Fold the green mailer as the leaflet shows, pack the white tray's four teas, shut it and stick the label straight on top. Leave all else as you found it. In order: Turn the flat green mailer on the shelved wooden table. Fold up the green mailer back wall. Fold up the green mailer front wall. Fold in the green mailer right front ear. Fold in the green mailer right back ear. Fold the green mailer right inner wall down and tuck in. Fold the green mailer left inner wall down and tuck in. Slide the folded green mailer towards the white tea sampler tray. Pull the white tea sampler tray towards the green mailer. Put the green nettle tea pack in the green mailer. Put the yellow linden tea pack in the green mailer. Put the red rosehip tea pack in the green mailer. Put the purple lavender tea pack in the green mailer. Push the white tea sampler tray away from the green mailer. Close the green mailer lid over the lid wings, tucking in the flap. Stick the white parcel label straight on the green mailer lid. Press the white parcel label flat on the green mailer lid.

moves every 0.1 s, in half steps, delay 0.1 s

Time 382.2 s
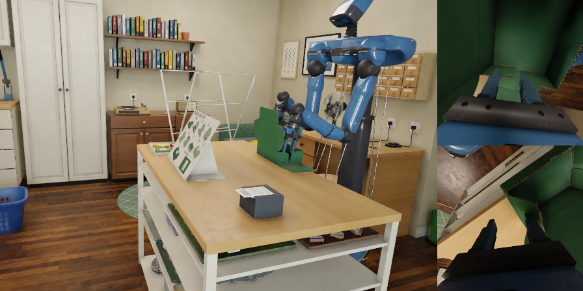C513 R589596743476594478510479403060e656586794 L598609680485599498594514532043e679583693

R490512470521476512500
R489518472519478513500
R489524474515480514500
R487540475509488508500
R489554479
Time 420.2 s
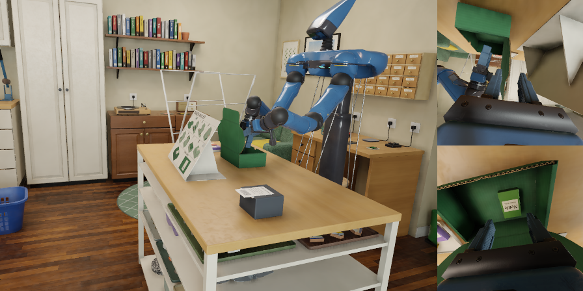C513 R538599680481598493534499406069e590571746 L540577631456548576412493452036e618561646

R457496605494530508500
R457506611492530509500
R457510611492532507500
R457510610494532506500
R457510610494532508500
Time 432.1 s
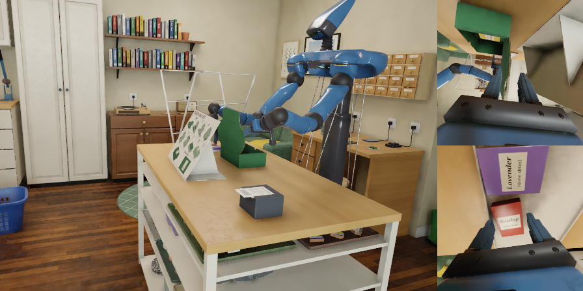C513 R492621761492599515413500451069e570579781 L540577631456548575412493452036e618561646

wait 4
R501498502
hold
hold
hold
R502500499500500500480
hold
hold
R501498502
hold
hold
R500500500
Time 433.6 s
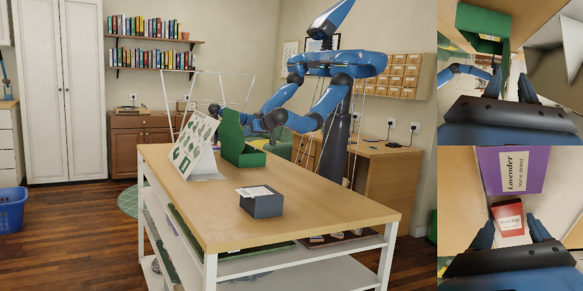C513 R492621762492599515413500451069e570579782 L540577631456548575412493452036e618561646

hold
hold
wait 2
R500500500500500500494
R502474499498490507500
R505428496494472519500
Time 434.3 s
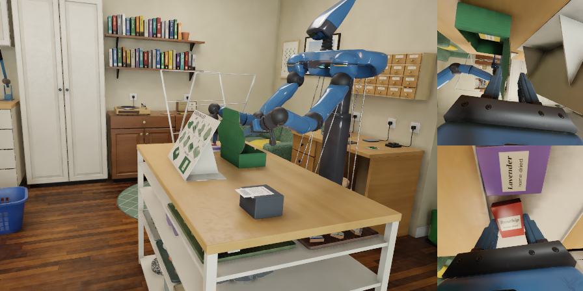C513 R492620762491599515413499450053e571580782 L540577631456548575412493452036e618561646

R516406486491456524500
R536424469496444520500
R552450455503438516500
R558468447505438515500
R560476440509440514500
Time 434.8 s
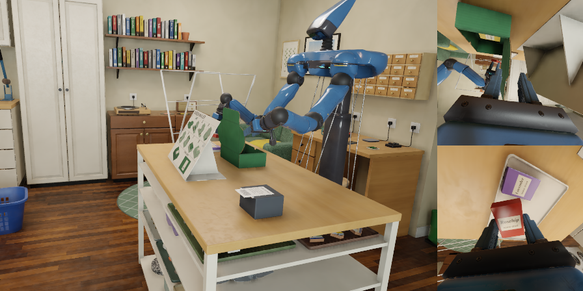C513 R500602755470595502443484419053e580587782 L540577632456548575412493453036e618561646

R563480430514440510500
R563482418513444506500
R557488399507452502500
R550494386504458499500
R547496381507460496500
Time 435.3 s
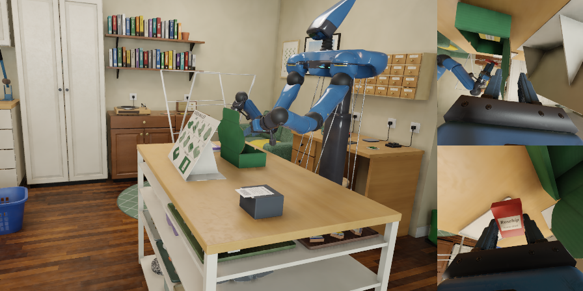C513 R517597734463593492495489401053e590591776 L540577632456548575412493453036e618561646

R547498381509460495500
R547496381511460494500
R544510392510464492500
R534542419508474491500
R521574449506484492500
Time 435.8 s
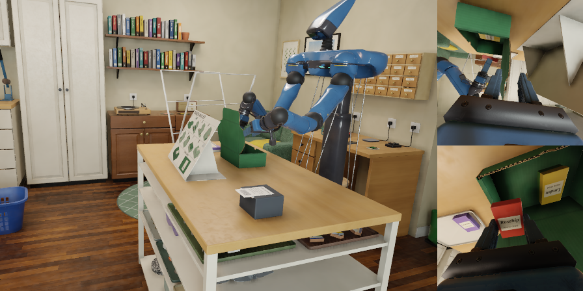C513 R530597701472595489531498405053e591583760 L540577631456548575412493452036e618561646

R508590478503494491500
R499588498503500491500
R497568505505502490500
R499542504505502490500
R501516502
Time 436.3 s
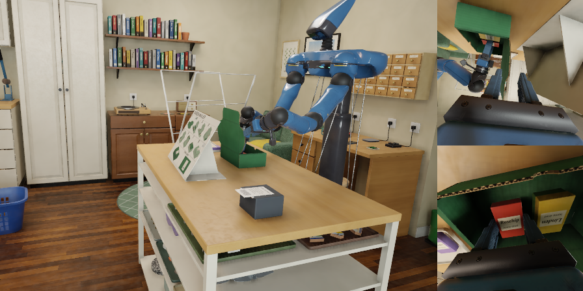C513 R532620695483598493538500407053e591582759 L539577632456548575412493452036e618561646

hold
hold
hold
R501500502500500500516
R500500500
hold
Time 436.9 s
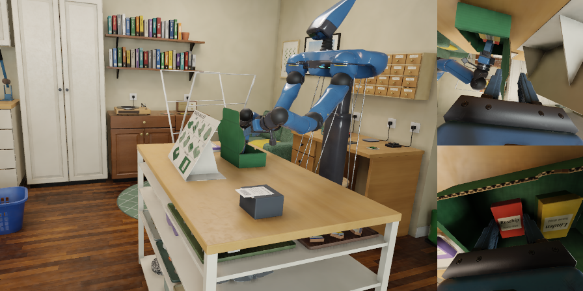C513 R532621695484598494538500407053e591582759 L540577631456548575412493452036e618561646

hold
hold
hold
R500484500
R500444500499500503500
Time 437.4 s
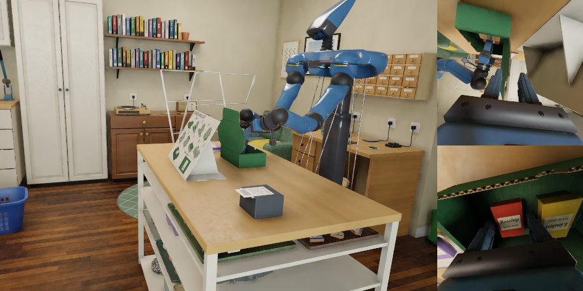C513 R532621695484599494538500407069e591582758 L540577631456548575412493452036e618561646

R499410503497500505500
R498400507496500508500
R492416526494500508500
R475456563494500508500
R460490596494500508500
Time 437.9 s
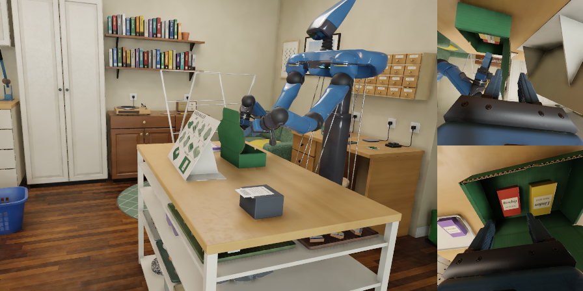C513 R531599699478597489538498407069e589582760 L540577631456548576412493452036e618561646

R457506610496502508500
R457512610496502508500
R457512610
R455514606502500499500
R448516598504500494500
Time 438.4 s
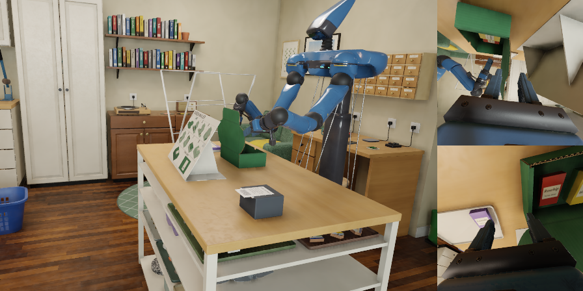C513 R519600726472595486537497407069e589589774 L539577632456548575412493453036e618561646

R433522577508502491500
R417532536510502486500
R417534503511502484500
R449520494507502489500
hold
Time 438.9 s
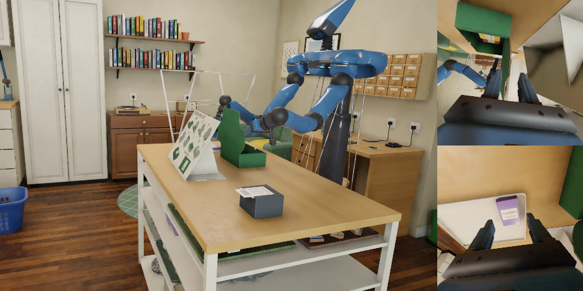C513 R499608741484598493536500407069e574581778 L539577631455548575412493452036e618561646

hold
hold
hold
hold
R497502497
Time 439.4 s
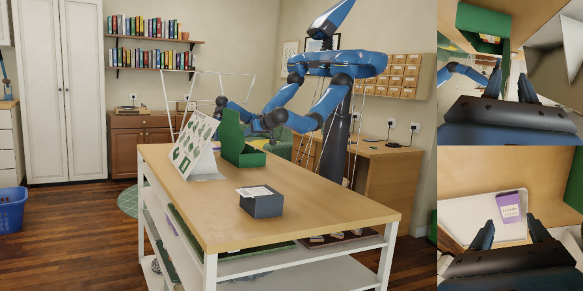C513 R498608741484598494536500407069e574581778 L540577632456548575412493452036e618561646

hold
hold
R502502499
R500524500
R500550500
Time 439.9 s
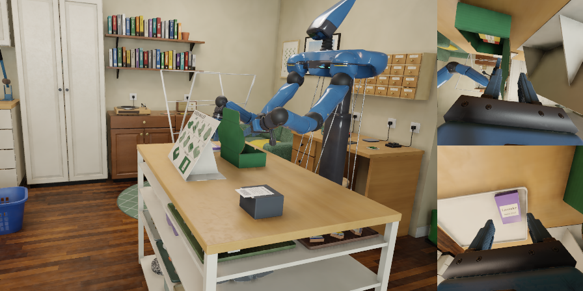C513 R498609740484598494536500407069e574581777 L540577631456548575412493452036e618561646

R500556500
R502548499
R502528499
hold
hold
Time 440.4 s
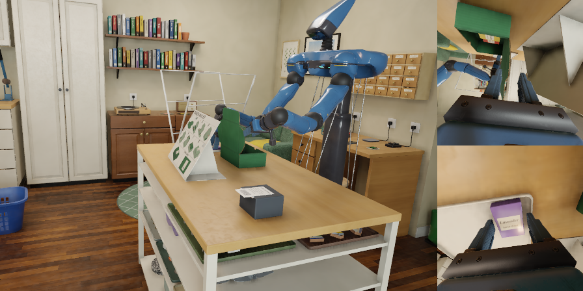C513 R498621740484599494536500407069e577583779 L539577631456548575412493452036e618561646

hold
hold
hold
R501498502
hold
R501498502
hold
hold
R500500500500500500480
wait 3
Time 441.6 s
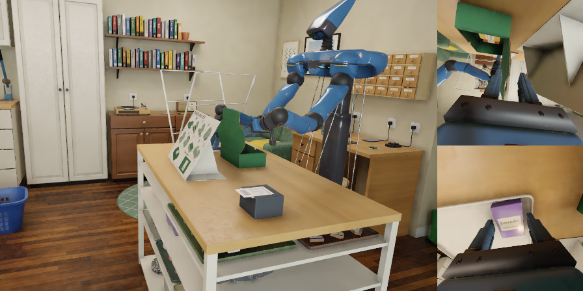C513 R498621741484598494536500407069e577584779 L540577631456548575412493452036e618561646

hold
hold
hold
hold
R503490501499500503494
R504446501494498513500
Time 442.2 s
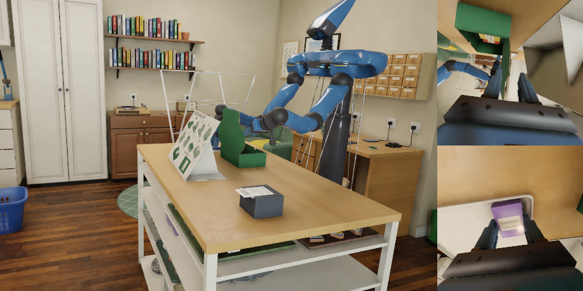C513 R498620741483598493536500407053e577584779 L540577631456548575412493452036e618561646

R513402502486498522500
R546398506487498519500
R578420501494498513500
R582450462
R570476420
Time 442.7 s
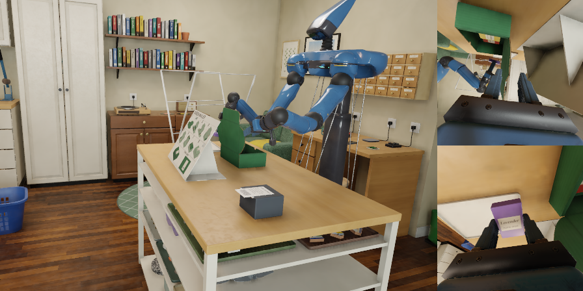C513 R510599740469594485538497407053e584589781 L540577632456548575412493453036e618561646

R557490394499500498500
R550496384499498498500
R547496383501498496500
R547498387503500495500
R543514397504500492500
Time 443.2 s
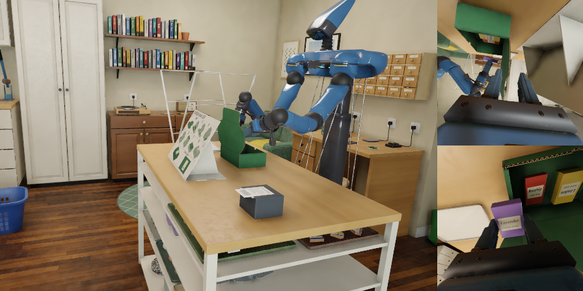C513 R525597710472595486538498408053e589586767 L539577631456548575412494452036e618561646

R537536409505498490500
R521564444505500490500
R508582480503500491500
R502572499505500490500
R499546504505500490500
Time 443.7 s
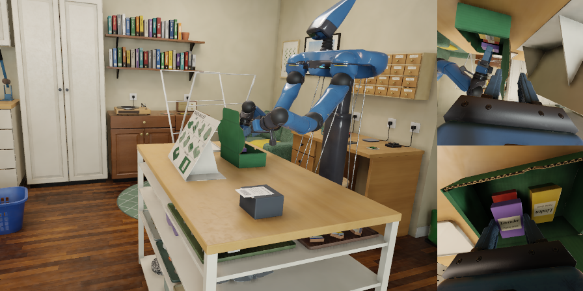C513 R532612694480598491538500407053e591582757 L540577631456548575412493452036e618561646

R499522504502500493500
hold
hold
hold
R500500500500500500514
hold
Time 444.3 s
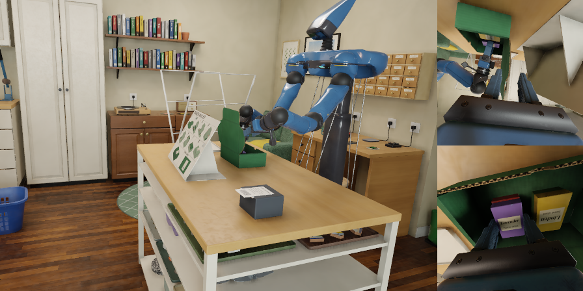C513 R532616694484598493538500407053e590581758 L540577631456548575412493452036e618561646

R500498500
hold
hold
hold
R501492502
R500454500499500503500
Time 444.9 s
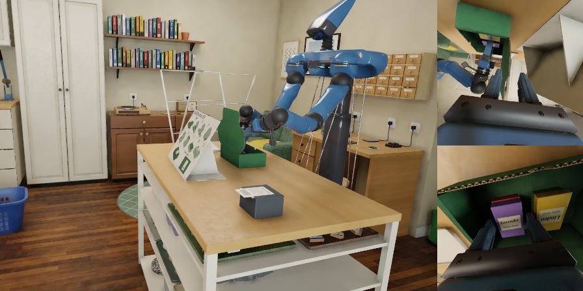C513 R532616694484598493538500407067e590581758 L540577631456548575412493452036e618561646

R499416504497500505500
R496416531495500510500
R490438565494502515500
R486468596493504517500
R479492615493504517500
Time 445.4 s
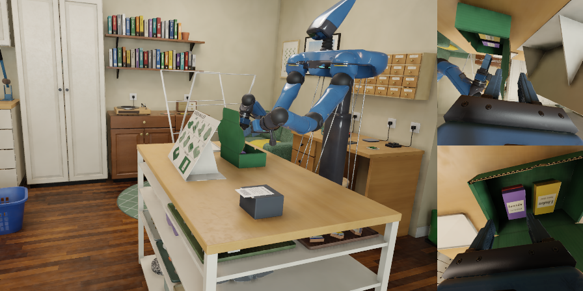C513 R530598704475596489537499407067e591585763 L540577631456548576412493452036e618561646

R476506622494504513500
R473512621497504509500
R469524616
R466534613504504499500
R464540611505504496500
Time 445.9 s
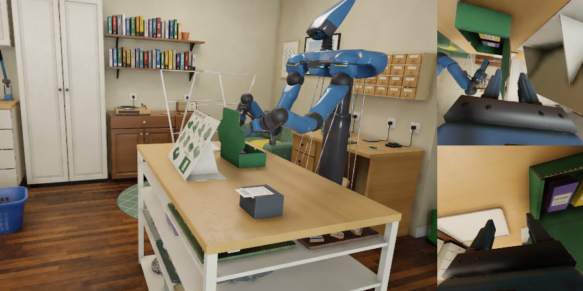C513 R524600733466593485535498406067e595594780 L540577632456548575412493453036e618561646

R460542608503504497500
R460544606502504499500
R462546599
R468554568501502502500
R475558534
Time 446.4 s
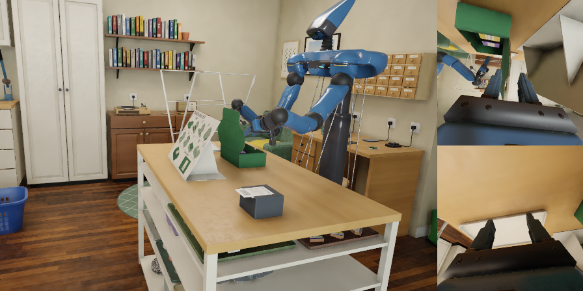C513 R512614765467594488532499405067e597598794 L540577632456548575412493452036e618561646

R487538511
R496512501
R502500499501500502500
hold
R500500500500500500527
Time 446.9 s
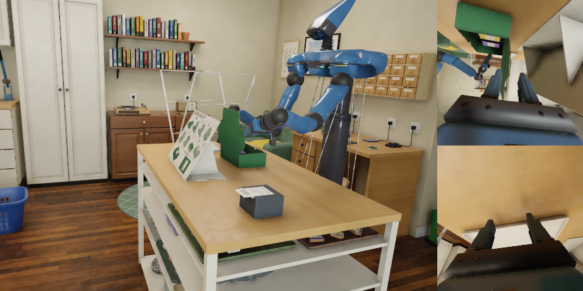C513 R509621767466593489531500405067e599599795 L540577631456548575412493452036e618561646

R491510497
R483520493
R476514491
R469504489
R461500486
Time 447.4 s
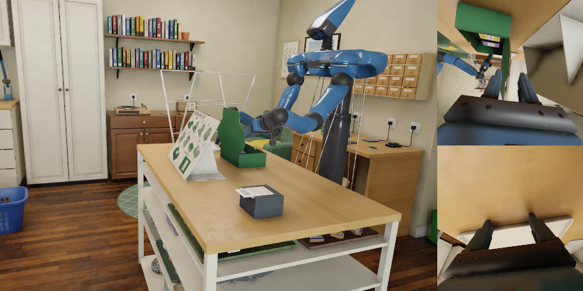C513 R505624765467594489531500405092e595597794 L540577631456548575412493452036e618561646

R454498484
R447498480499500503500
R439498476
R437498477
R437498477501500502500
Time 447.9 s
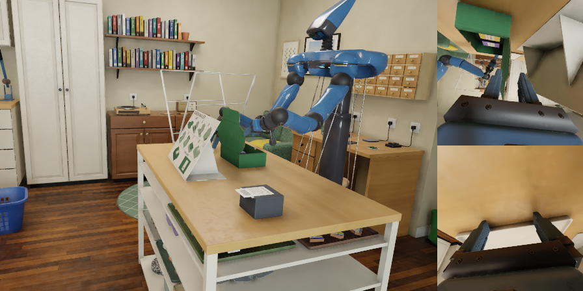C513 R492624761466593488531500405094e585592791 L540577631456548575412493452036e618561646

R439500476
R439498476499500503500
R439498476
R439498476499500503500
R437498477
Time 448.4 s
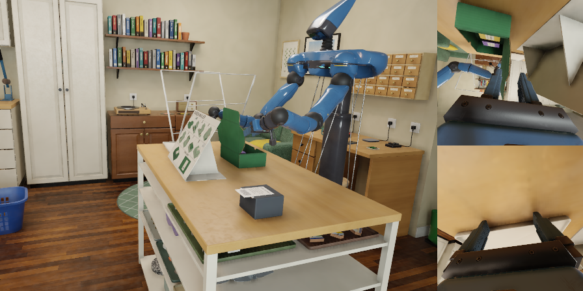C513 R473624753465593488531500405094e568578784 L540577631455548575412493452036e618561646

R438498479499498503500
R445498481499498504500
R454498482499500504500
R463496485
R471496489499500503500
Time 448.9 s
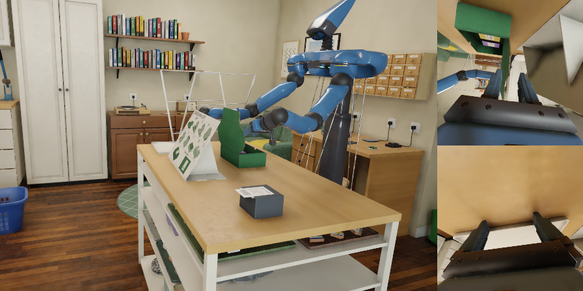C513 R458624747463592487532500405094e555560780 L540577631455548575412493452036e618561646

R484498495
hold
hold
R514486504498496501460
R532472506498492501460
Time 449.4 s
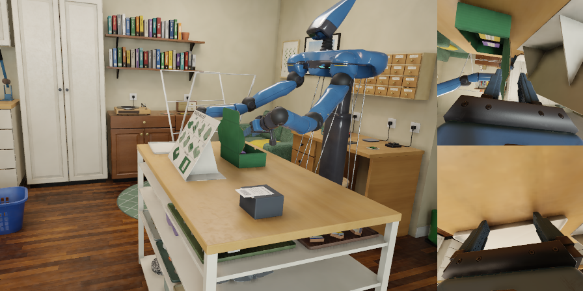C513 R456623746462591487532500405094e554559780 L540577631456548575412493452036e618561646

R539468510497492499460
R542462505493482498460
R544458494486464496460
R543458483481448494472
R542458480477442495500
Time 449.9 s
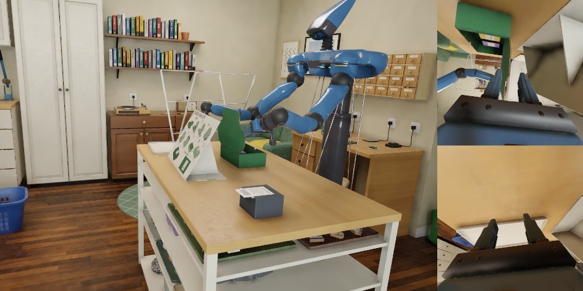C513 R465614747466591475548494412052e561571784 L540577631456548575412493453036e618561646

R545458477475442496500
R547458476476442498500
R548458473475440502500
R551460470475440506500
R554460467473444509500
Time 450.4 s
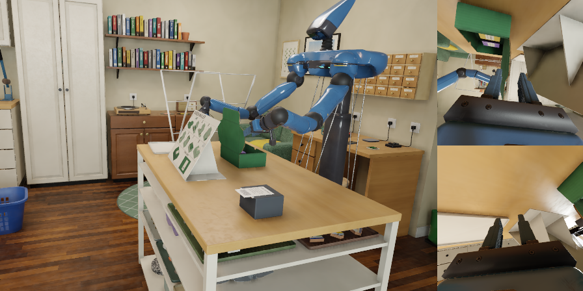C513 R479601740493580441588477459035e559571790 L540577631456548575412493452036e618561646

R556462464470446512500
R557464462470446517500
R558464459470446518500
R558466459468448519500
R559466461468450517500
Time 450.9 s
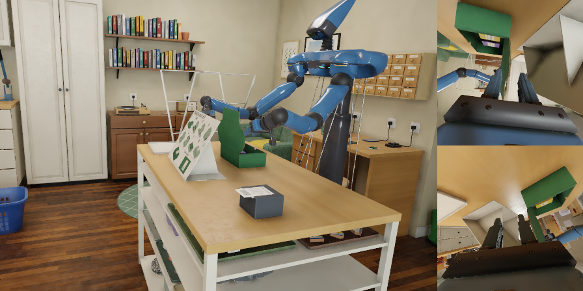C513 R494591729518562424598488514035e560571790 L540577632456548575412493452036e618561646

R547474470475460515500
R523486486488480508500
R506496498496494501500
hold
hold
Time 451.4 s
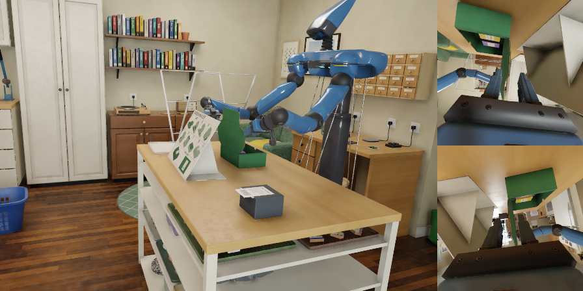C513 R502587724532553421593500537035e560571788 L540577631456548575412493452036e618561646

R500494500 L500496500
R500482500e500484500 L500482500e500484500
R502466499e500466500 L500466500e500468500
R503458501e500458500 L503456501e500460500
R503460501e500460500 L503458501e500460500
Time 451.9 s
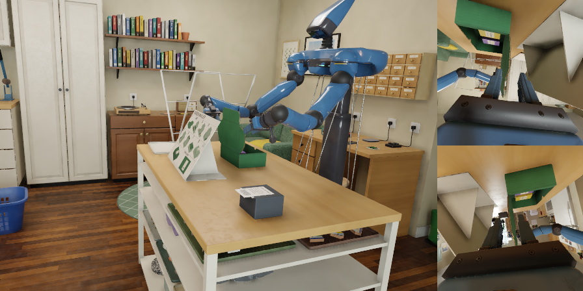C513 R502582724532553421593500537035e560567788 L539573631455548575412493452036e618557646

R501468502e500466500 L500470500e500466500
Re500482500 L500486500e500482500
hold
hold
hold
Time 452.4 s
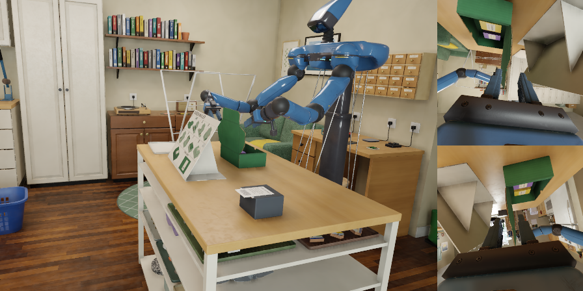C513 R502576724532553421593500537035e560560789 L540566631456548575412494452036e618551646

hold
R508504485 L500526506498508494497
R514512468 L496554512496514489500
R515518463 L492556520496514489500
R512518466 L490548527497510492500
